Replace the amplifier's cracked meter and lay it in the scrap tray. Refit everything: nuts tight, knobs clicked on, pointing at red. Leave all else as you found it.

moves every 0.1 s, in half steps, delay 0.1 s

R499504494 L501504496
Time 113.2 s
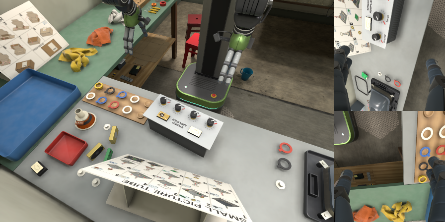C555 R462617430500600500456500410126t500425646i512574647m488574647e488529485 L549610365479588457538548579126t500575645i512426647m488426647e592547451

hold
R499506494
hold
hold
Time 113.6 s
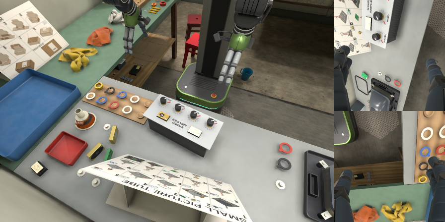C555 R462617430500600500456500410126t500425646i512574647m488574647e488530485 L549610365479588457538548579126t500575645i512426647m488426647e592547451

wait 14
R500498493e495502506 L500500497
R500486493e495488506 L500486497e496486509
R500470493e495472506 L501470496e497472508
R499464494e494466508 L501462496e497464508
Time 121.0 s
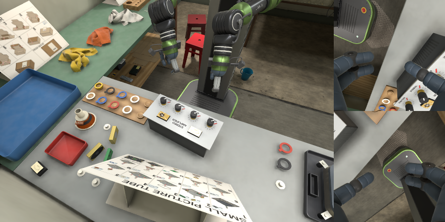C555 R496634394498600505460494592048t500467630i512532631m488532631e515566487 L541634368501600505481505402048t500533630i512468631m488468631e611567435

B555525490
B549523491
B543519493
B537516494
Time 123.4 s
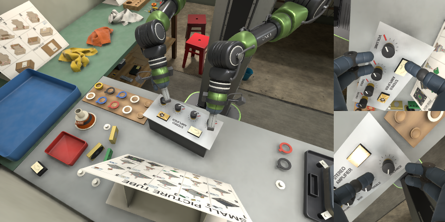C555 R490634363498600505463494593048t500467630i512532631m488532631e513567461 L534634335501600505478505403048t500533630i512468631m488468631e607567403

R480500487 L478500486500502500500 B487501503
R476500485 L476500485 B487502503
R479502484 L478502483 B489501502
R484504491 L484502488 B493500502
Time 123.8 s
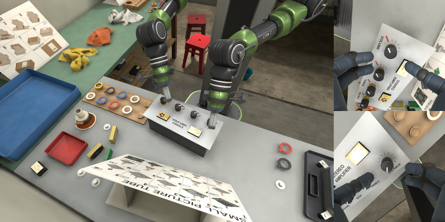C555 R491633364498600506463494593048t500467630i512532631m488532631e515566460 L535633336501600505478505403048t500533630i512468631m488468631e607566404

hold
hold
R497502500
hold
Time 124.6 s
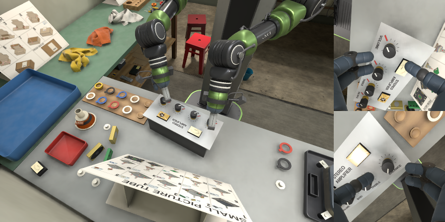C555 R490633364498600506463494593048t500467630i512532631m488532631e515566459 L534633336501600505478505403048t500533630i512468631m488468631e606566403

hold
R500510503500502500500 L503508502
R505520504498506499500t500505498i500497499m500497499 L508514503t500495498i500503499m500503499
R508526503t500502500i500498500m500498500 L510520503500502500500t500498500i500502500m500502500
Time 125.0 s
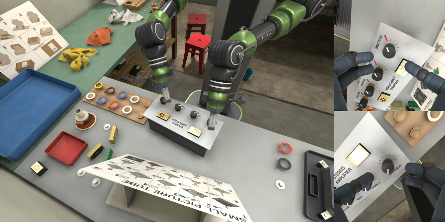C555 R490635364498600506464494593046t500468629i512531631m488531631e515566459 L535634336501600505478506403046t500532629i512469631m488469631e606566404

R508524503497506500500t500507498i500495499m500495499 L508518503t500493497i500506498m500506498
R503516502t500499500i500499500m500499500 L503514502t500501501i500501500m500501500
R500510503i500501500m500501500 Lt500502501i500499500m500499500
Rt500497501 L498504503498500499500
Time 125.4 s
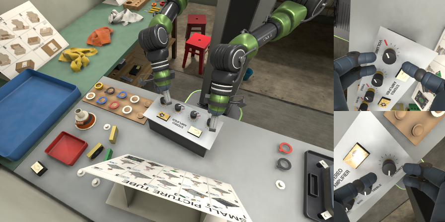C555 R491638364498600505467495594042t500470629i512529630m488529630e515566460 L536637336501600506477506403041t500530629i512471630m488471630e606566404

hold
hold
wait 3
R498500506 L500498507
R497498508 L498498509
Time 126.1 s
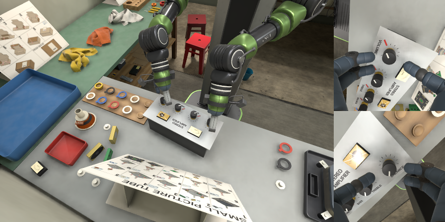C555 R491638364498600505467495594044t500469629i512530630m488530630e515566460 L536637336501600505477505403044t500531630i512470630m488470630e606566404

hold
R498500506
hold
hold
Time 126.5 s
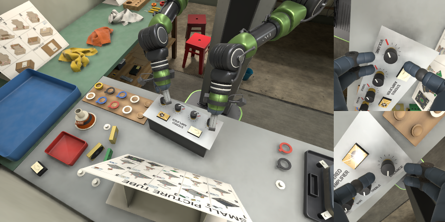C555 R491637364498600505467495594044t500469629i512530630m488530630e515566460 L535637336501600505477505403044t500531630i512470630m488470630e607566404

hold
R502516501t500505500i500495500m500495500 L500514500t500495500i500505500m500505500
R501530498 L501528498
R501540498t500505500i500495500m500495500 L501538498t500495500i500505500m500505500
R501538498t500505500i500495500m500495500 L500536500t500495500i500505500m500505500
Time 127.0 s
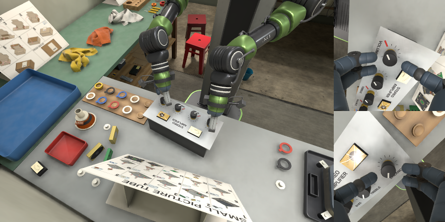C555 R491641364498600505467495594035t500474629i512526630m488526630e515566459 L536640336501600505477505403034t500526630i512475630m488475630e606566403

R499526502500498500500t500505500i500495500m500495500 L499526502t500495500i500505500m500505500
R499514502t500505500i500495500m500495500 Lt500495500i500505500m500505500
Rt500505500i500495500m500495500 Lt500495500i500505500m500505500
Rt500505500i500495500m500495500 Lt500495500i500505500m500505500
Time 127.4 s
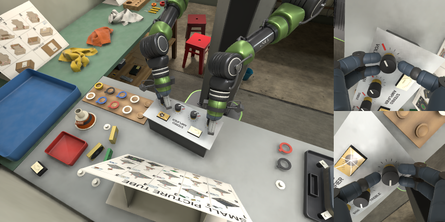C555 R491644363498600505466495594023t500480629i512520630m488520630e514566458 L536643336501600505477505403023t500520630i512480630m488480630e605566403

Rt500505500i500495500m500495500 Lt500495500i500505500m500505500
Rt500499500i500495500m500495500 Lt500500499i500505500m500499500
Rt500503498i500498499m500498499 Lt500496498i500502499m500503499
Rt500511493i500493496m500494496 Lt500489493i500506496m500508496
Rt500518488i500488493m500489493 Lt500485491i500508495m500511495
R500500503t500518488i500487493m500487493
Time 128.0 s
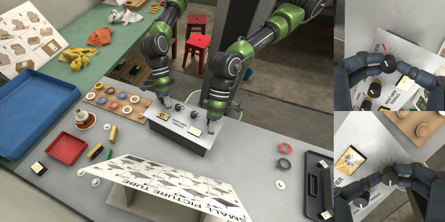C555 R491645363498600505466495594017t500482629i512517630m488516630e514566458 L536643336501600505477505403017t500517629i512484630m488482630e605566403

R500496503i500486493 L499498504t500487493i500509496
R500494503 L499494504m500511495
R500488503 L499490504
R500482503 L499484504t500486491i500511494m500512494
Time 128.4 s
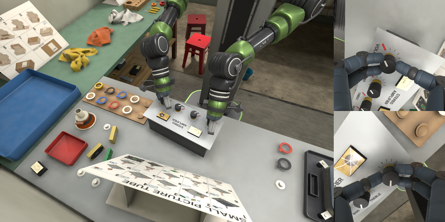C555 R491644363498600505466494594015t500485627i512517631m488517631e514566458 L536643336501600505477506403016t500516628i512484630m488482631e605566403

R499474504t500515492i500485492m500485492 L499474504t500485491i500513493m500514493
R498468506 L502468504m500514492
R494466511500496500500 L514466508500498500500t500486492
R490470523501490498500 L532468514500496500500m500515492
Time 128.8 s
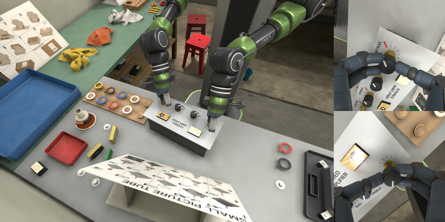C555 R491639364498600505465495594015t500485627i512517631m488517631e515566460 L536638336501600505477505403016t500515627i512484630m488482631e607566404

R483482542500478500500 L565482526500494500500i500513492
R476492559500468500500 L594498538500492500500
R471502573500460500500t500513493i500485491m500485491 L611524542500490500500
R469504579500456500500 L608550543500490500500t500485492i500514492m500516491
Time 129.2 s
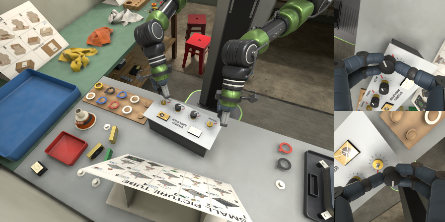C555 R488636372497600504451495587015t500485627i512517631m488517631e517567464 L550636341501600505481505402016t500515627i512484630m488482631e617566413

R466504579500454500500 L579586531
R466506579501454498500 L547614520500496497500
R464508578501454498500 L517630510
R464514578501456498500 L504632505
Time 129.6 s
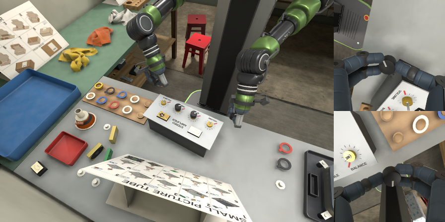C555 R482637385497600503430495571015t500485627i512517631m488517631e519566468 L560653344501600506485506401015t500515628i512484630m488482631e620566416

R464538575500460500500 L499620504
R466566569502464501500 L499600504499500502500
R472596551502476501500t500513494i500484490m500484490 L500576503
R478616533502486501500 L500556503
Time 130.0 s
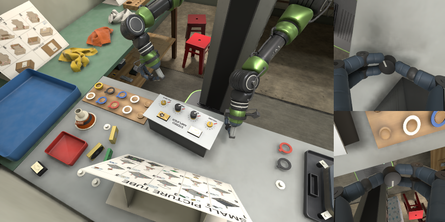C555 R477646396496600503416495554015t500485627i512517631m488517631e520566468 L560671344501600505485506401015t500515628i512484630m488482631e614566410

R480624520 L500534503
R482624514
R487608510
R492590507
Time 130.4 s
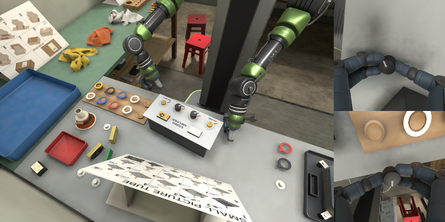C555 R473666399496600503415495552015t500484627i512517631m488517631e513566461 L561675344501600505485505401016t500515628i512484630m488482631e612566408

R496568505 Lt500486493i500514491m500517490
R498550503
R499532504
hold
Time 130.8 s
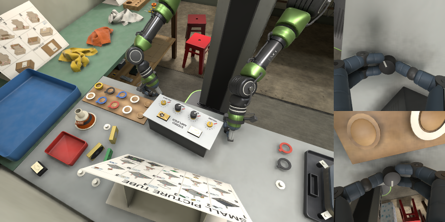C555 R473676399496600503415495552015t500484627i512517631m488517631e508566456 L561675344501600505485505401016t500516628i512484630m488482631e612567408

hold
hold
R499504502500502500500t500510496i500488493m500488493 Lt500489495i500511494m500513493
Rt500503499i500496498m500496498 L499504504500502500500t500496498i500504498m500505498
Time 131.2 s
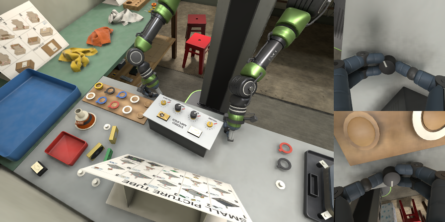C555 R473676399495600503415494552016t500484628i512517630m488517630e507566456 L561675344500600505485505401016t500516628i512484630m488482631e612566408

Rt500499500i500501500m500501500 Lt500501500i500499500m500499500
Rt500498499i500502500m500502500 L499504504500500500500t500502500i500498500m500498500
R499502502498498499500t500497500i500503500m500503500 Lt500503499i500496500m500496500
R500498503t500496500i500504500m500504500 L498498503t500503499i500495500m500496500
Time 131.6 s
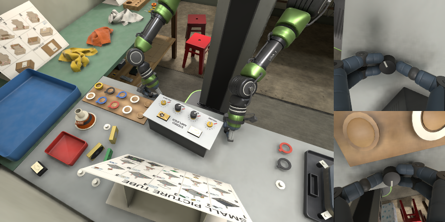C555 R473677399495600503415495553020t500482627i512519631m488519630e507566456 L561675344500600505484505401021t500519628i512482630m488480631e612567408

R500480503t500487501i500512500m500512500 L498480503t500513500i500488500m500489500
R500454503500500500500t500487501i500510500m500510500 L499456502t500511501m500491500
R504420501t500492501 L500426503m500494500
R510392497t500497501i500502500 L500400503t500503501
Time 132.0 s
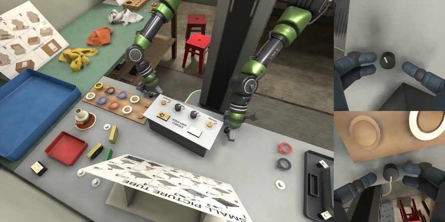C555 R473670399496600502415495552043t500470629i512530631m488529631e511566459 L560669344500600505485505401042t500530629i512471630m488470631e615566411

R514374495 L499382504
R515368494500502500500 L496374505
R511372488500510500500 L482376504501502498500i500500501
R504384485500522497500 L460384503501506498500
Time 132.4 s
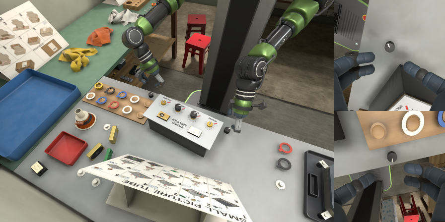C555 R476648397495600502416495554044t500469629i512530631m488530631e519566468 L560649344500600505484505401044t500531629i512470630m488470631e622565417

R492420481500534497500 L426412505501512498500
R483456480500542497500 L396442505500516500500
R480484480498546499500 L376472505500520500500
R478494479497548498500 L369488505500522500500
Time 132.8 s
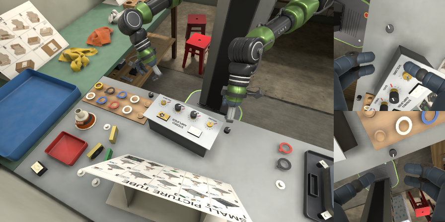C555 R474637394497600503430495571044t500469629i512530631m488530631e520566469 L546637345501600505476505403044t500531629i512470631m488470631e617566412

R477496480496548499500 L370496503500522500500
R477498480496548499500 L382498504500520500500
R476498482497548500500 L406502505500516500500
R479498482498548499500 L435506504
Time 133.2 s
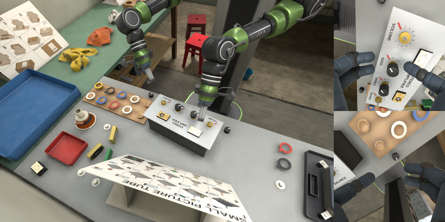C555 R470637390498600502452497588044t500469629i512530631m488530631e520566469 L525636345502600505465505406044t500531629i512470631m488470631e604566403

R479498482498550499500 L463506503502506501500
R479498482497548500500 L483504502
R477498480497548500500 L495502504
R476496482497548500500
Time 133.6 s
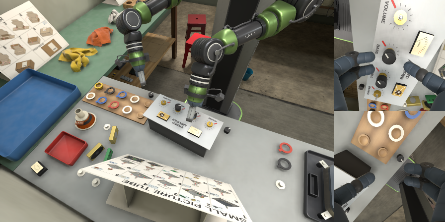C555 R466636386499600502479498598044t500469629i512530631m488530631e520566468 L521637345502600505462506407044t500531629i512470631m488470631e600566401

R476496482496548499500
R478498483497544500500
R482500487497536500500
R487500490498526499500
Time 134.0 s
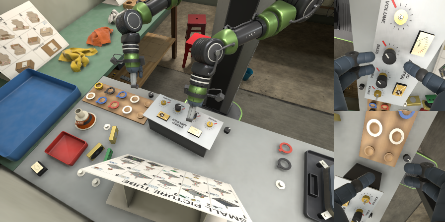C555 R463635383500600500505500600044t500469629i512530631m488530631e519566467 L521637345502600505462506407044t500531629i512470631m488470631e600566402

R492500497498516499500
hold
hold
hold
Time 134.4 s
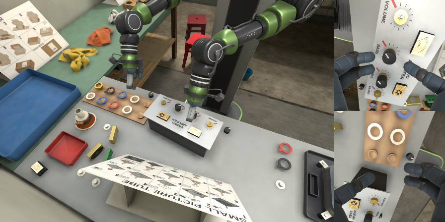C555 R462635382500600500512500599044t500469629i512530631m488530631e518567467 L521637345502600505462506407044t500531629i512470631m488470631e601566402

hold
hold
R499504504
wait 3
L498516503t500496500i500505500m500504500
L498530503t500495500m500505500
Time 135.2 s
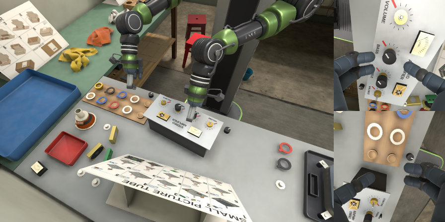C555 R462635382500600500512500599044t500469629i512530631m488530631e519566467 L521637345502600505462506407044t500531629i512470631m488470631e600566401

L498540503t500495500i500505500m500505500
L499538504t500495500i500505500m500505500
L499528504t500495500i500505500m500505500
Lt500495500i500505500m500505500
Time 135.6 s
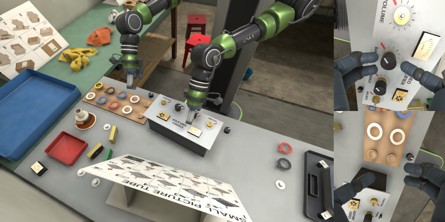C555 R462635382500600500512500599044t500469629i512530631m488530631e519567467 L521643345502600506462506407031t500524629i512477631m488476631e599566401

R499502504 Lt500495500i500505500m500505500
Lt500495500i500505500m500505500
Lt500495500i500505500m500505500
Lt500501500i500505500m500505500
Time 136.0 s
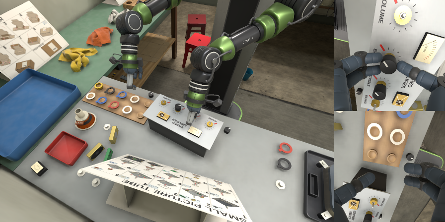C555 R462635382500600500512500599044t500469629i512530631m488530631e519566467 L520644345502600505462506408020t500519630i512482631m488482631e599565401

Lt500497498i500503498m500503498
Lt500489493i500508495m500507495
Lt500482489i500512493m500511493
Lt500481488i500513493m500513493
L499496502i500514492
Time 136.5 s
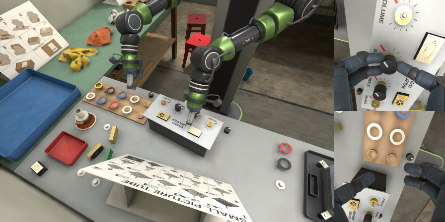C555 R462635382501600500512500599044t500469629i512530631m488530631e519567467 L521644345502600506462506408017t500517628i512484630m488483630e599565401

L499492502497500500500
L499488502
L499482502
L499474504t500485491m500515492
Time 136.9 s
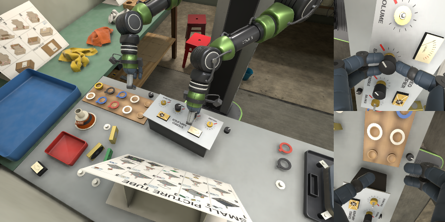C555 R462635382501600500512500599044t500469629i512530631m488530631e519567467 L521643345502600505463505407015t500515627i512483631m488483631e599566401

R502502501500498500500 L500466503
R516502492502492501500 L509466494500498500500
R536502479502484501500 L526470482500492500500
R563504462502474501500 L550482460500484500500
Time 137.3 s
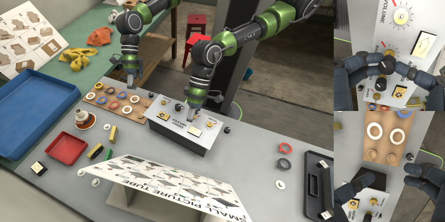C555 R463635381500600500510500599044t500469629i512530631m488530631e518566467 L521637344502600505463505407015t500515627i512483631m488483631e601566402

R585504449502466501500 L576492442500476500500
R603506439503458500500 L592500426500472500500t500487493i500516491m500515491
R609504434503456500500 L602504419500468500500
R610504432503454500500 L602506416498468499500
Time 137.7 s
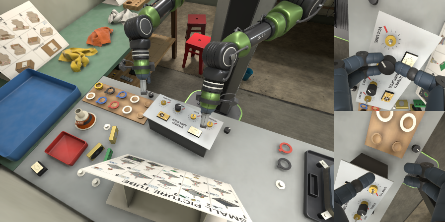C555 R478636372499600502490498599044t500469629i512530631m488530631e517567465 L534636334501600505476505403015t500515627i512483631m488483631e605566403

R612504434503454500500 L602510416498468499500
R608504436503456500500 L594530423500470497500
R601506441503458500500 L585554433500474497500
R581508451501468498500 L557588453498482499500
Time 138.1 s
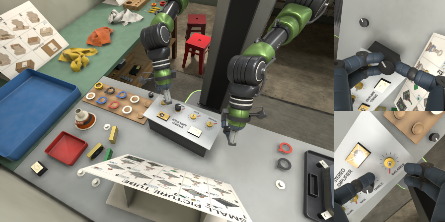C555 R496637361497600504464495593044t500469629i512530631m488530631e515566458 L551639320500600506494506400015t500515627i512483631m488483631e606566401

R558510466501476498500 L533612475498488499500
R530510483 L513628492
L503628500
L500614503
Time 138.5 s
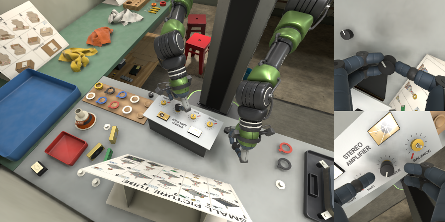C555 R506638354497600505452494588044t500469629i512530631m488530631e515566453 L557657314500600506501506400015t500515627i512483631m488483631e601565394

L499594504
L499572504
L499552504
L499530504t500487494i500516490m500516490
